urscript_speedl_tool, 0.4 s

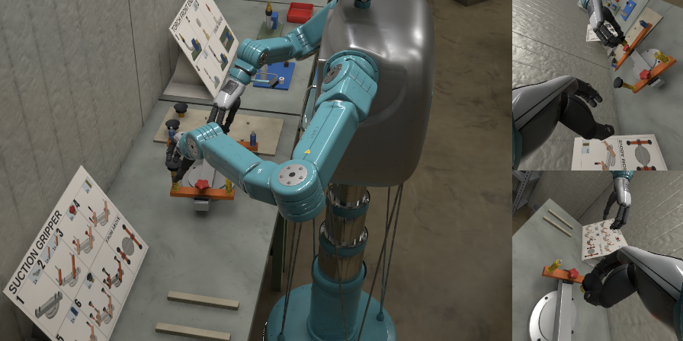R -84 1101 1549, -20 98 -9, -57 -19 -80, 31, tips 15 23 124, 24 69 125, 7 69 126. L -188 1045 1302, -42 91 5, 19 15 -97, 52, tips 16 -13 125, 24 -80 125, 6 -80 125. Base. Camera 2167, 1 63 78, 100 -1 0

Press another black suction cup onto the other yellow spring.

speedl(in_tool([0.151, 0.127, 0.065, 0.36, 0.23, -0.23]), a=5) # right
rq_move(212) # right
set_thumb([0.000, 0.000, 0.000]) # right
set_index([0.000, 0.000, 0.000]) # right
set_middle([0.000, 0.000, 0.000]) # right
speedl(in_tool([0.000, 0.000, 0.000, 0.00, 0.00, 0.00]), a=5) # left
rq_move(116) # left
set_thumb([0.000, 0.000, 0.000]) # left
set_index([0.000, 0.000, 0.000]) # left
set_middle([0.000, 0.000, 0.000]) # left
set_base([0.000, 0.000, 0.000])
